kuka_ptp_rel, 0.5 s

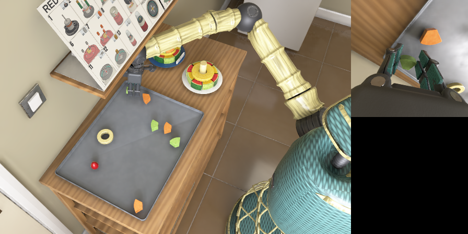R joints 124 40 62 88 -70 -82 29, 842 -251 910, 14 -1 -99, -21 98 -4, 43. Torso joints 380. Camera 481 570 2036, 11 -53 -84, -97 -22 1

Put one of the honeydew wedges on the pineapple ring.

PTP_REL {A1 5.02, A2 5.92, A3 -0.32, A4 10.49, A5 -10.33, A6 7.00, A7 6.25}
GRIP(40.2)
